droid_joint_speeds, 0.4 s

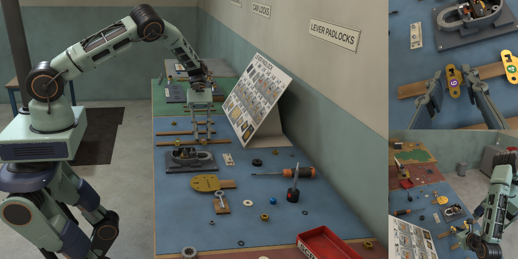R joints -10 58 30 83 -61 87 -28, 535 82 32, 0 -70 -71, -100 0 0, 32. Torso joints 363. Base. Camera 362 -1042 590, 11 90 -43, 99 -12 1

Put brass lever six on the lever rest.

[0.06, -0.08, 0.08, 0.03, 0.00, 0.08, -0.03, 0.77, 0.001, 0.000, 0.000, 0.000]
